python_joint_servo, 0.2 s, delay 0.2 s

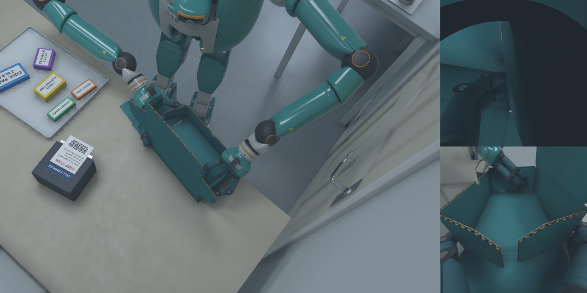R joints 57 43 -72 110 4 -20 145, 453 78 876, 45 83 -34, 88 -47 2, 126, tips 0 -89 136, 12 87 138, -12 84 140. L joints 77 77 -90 102 53 -14 -42, 585 259 886, 65 -40 -65, 45 89 -10, 22, tips 0 21 146, 12 -20 146, -12 -16 147. Torso joints 473. Base. Camera 992 248 1963, -45 0 -89, -34 93 17
right.servo_j([0.993, 0.751, -1.265, 1.922, 0.067, -0.353, 2.526])
right.gripper.move(0.126)
right.move_thumb(0.000, -0.089, 0.136)
right.move_index(0.012, 0.087, 0.138)
right.move_middle(-0.012, 0.084, 0.140)
left.servo_j([1.348, 1.350, -1.578, 1.778, 0.923, -0.250, -0.737])
left.gripper.move(0.022)
left.move_thumb(0.000, 0.021, 0.146)
left.move_index(0.012, -0.020, 0.146)
left.move_middle(-0.012, -0.016, 0.147)
torso.move(0.473)
base.move(0.000, 0.000, 0.000)

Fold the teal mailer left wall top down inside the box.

right.servo_j([0.993, 0.749, -1.265, 1.923, 0.065, -0.357, 2.525])
right.move_thumb(0.000, -0.082, 0.141)
right.move_index(0.012, 0.082, 0.141)
right.move_middle(-0.012, 0.078, 0.143)
left.servo_j([1.286, 1.346, -1.493, 1.809, 0.771, -0.343, -0.683])
left.gripper.move(0.000)
left.move_thumb(0.000, 0.003, 0.139)
left.move_index(0.012, -0.008, 0.142)
left.move_middle(-0.012, -0.002, 0.141)
